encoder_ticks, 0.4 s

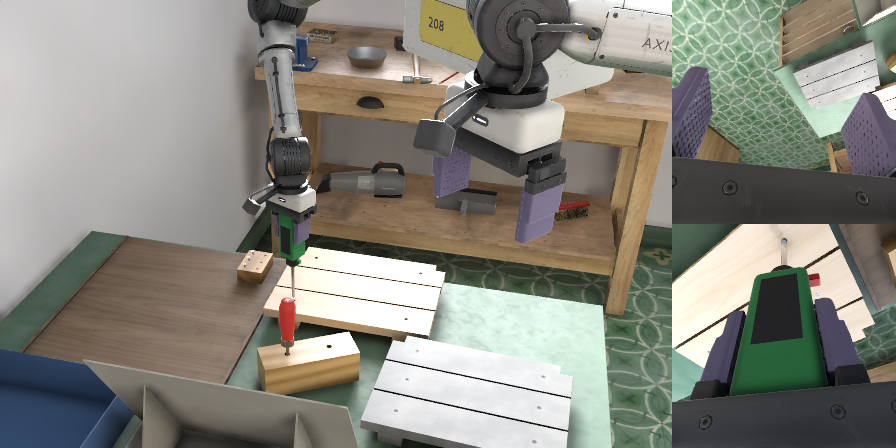R joints 3 67 -75 108 26 -44 50, 154 -382 216, -1 1 -100, 26 -96 -1, 42. L joints 108 71 -97 108 99 -98 37, 461 409 732, 0 0 -100, 0 -100 0, 94. Torso joints 754. Base. Camera 979 855 1088, -53 -69 -50, -80 60 2
2081,2814,1199,3280,2338,1545,2616,42,3279,2855,945,3272,3172,933,2468,94,754,0,0,2048

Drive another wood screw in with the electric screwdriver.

2077,2801,1200,3261,2326,1546,2626,32,3281,2855,945,3271,3173,931,2467,94,753,0,0,2048
